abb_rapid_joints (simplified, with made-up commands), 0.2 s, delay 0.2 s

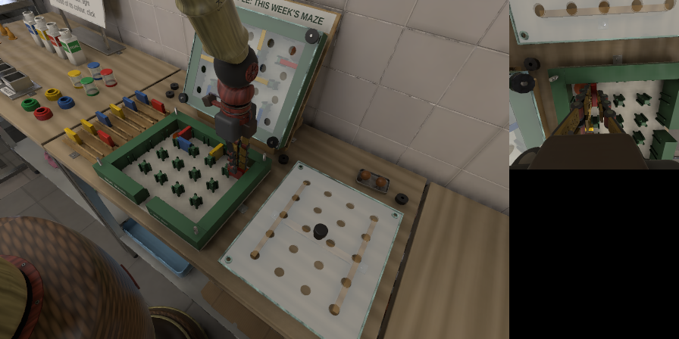R joints -4 20 37 95 0 28 86, 547 35 933, -1 0 -100, -99 -13 1, 12. Torso joints 332. Base. Camera 220 -294 1453, 51 41 -76, 67 -74 5
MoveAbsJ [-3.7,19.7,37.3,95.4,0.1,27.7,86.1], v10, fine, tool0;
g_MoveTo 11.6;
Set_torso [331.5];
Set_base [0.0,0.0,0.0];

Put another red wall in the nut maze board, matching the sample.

MoveAbsJ [-3.8,20.8,37.8,94.9,0.1,26.6,86.2], v30, fine, tool0;
g_MoveTo 8.3;
